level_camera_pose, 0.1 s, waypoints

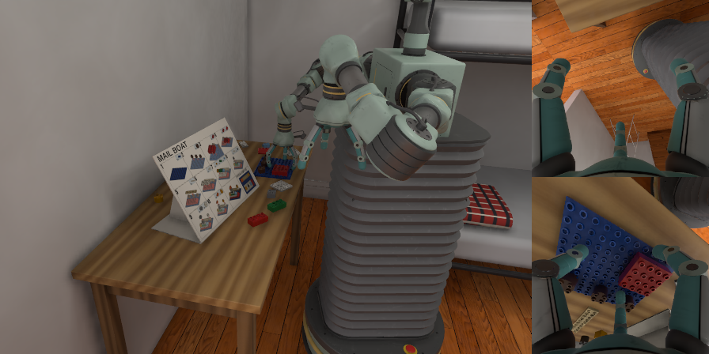R 86 681 1513, -1 100 1, -21 0 -98, 100, tips 0 -58 147, 50 29 147, -50 29 147. L 162 371 861, 0 100 0, -2 0 100, 142, tips 0 82 147, 71 -41 147, -71 -41 147. Base. Camera 714, 1 44 90, 100 -2 0
R521670628499600501479500402100t500500500i500500500m500500500 L541593465500600500498500600142t500500500i500500500m500500500 B500500500

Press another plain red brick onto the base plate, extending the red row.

R521665627499600501479501402091t500505500i497498500m504498500 L540593465500600500498500600142
